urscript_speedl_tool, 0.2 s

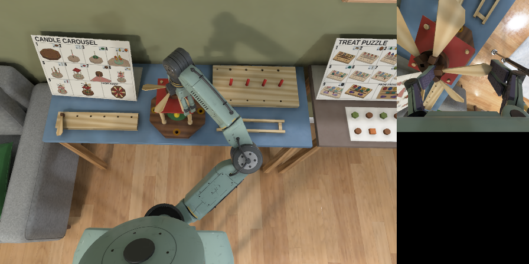R -63 966 473, 0 100 -1, 50 -1 -87, 106. Base. Camera 1236, 0 94 33, 100 0 0

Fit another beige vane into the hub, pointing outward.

speedl(in_tool([0.000, 0.000, 0.031, 0.00, 0.00, 0.00]), a=5)
rq_move(49)
set_base([0.000, 0.000, 0.00])
